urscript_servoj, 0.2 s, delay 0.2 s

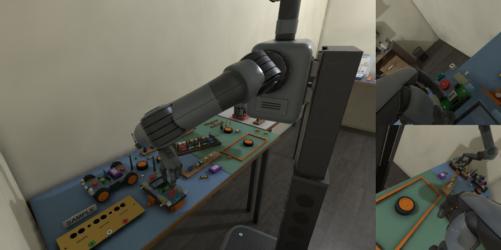R joints -41 54 19 127 93 -79 -80, 267 -369 122, 0 1 -100, 12 99 1, 31, tips 17 14 109, 27 79 110, 6 44 75, -13 40 67. L joints 44 62 -72 90 -97 97 18, 371 271 73, 2 0 -100, 94 -34 2, 11, tips 28 -26 125, 26 -73 125, 6 -35 77, -12 -33 67. Torso joints 788. Base. Camera -37 802 632, 46 -78 -42, -87 -49 -4
servoj([-0.7190, 0.9345, 0.3332, 2.2201, 1.6294, -1.3749, -1.3968]) # right
rq_move(172) # right
set_thumb([0.017, 0.014, 0.109]) # right
set_index([0.027, 0.079, 0.110]) # right
set_middle([0.006, 0.044, 0.075]) # right
set_ring([-0.013, 0.040, 0.067]) # right
servoj([0.7653, 1.0737, -1.2561, 1.5751, -1.6951, 1.6995, 0.3186]) # left
rq_move(227) # left
set_thumb([0.028, -0.026, 0.125]) # left
set_index([0.026, -0.073, 0.125]) # left
set_middle([0.006, -0.035, 0.077]) # left
set_ring([-0.012, -0.033, 0.067]) # left
set_torso([0.788])
set_base([0.000, 0.000, 0.0000])

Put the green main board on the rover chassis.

servoj([-0.7136, 0.9363, 0.3307, 2.2151, 1.6308, -1.3761, -1.3963]) # right
set_thumb([0.017, 0.013, 0.109]) # right
set_index([0.027, 0.079, 0.111]) # right
servoj([0.7660, 1.0666, -1.2577, 1.5655, -1.6955, 1.6996, 0.3146]) # left
rq_move(174) # left
set_thumb([0.017, -0.008, 0.122]) # left
set_index([0.026, -0.074, 0.124]) # left
set_middle([0.006, -0.034, 0.077]) # left
set_base([0.000, 0.000, 0.0007])
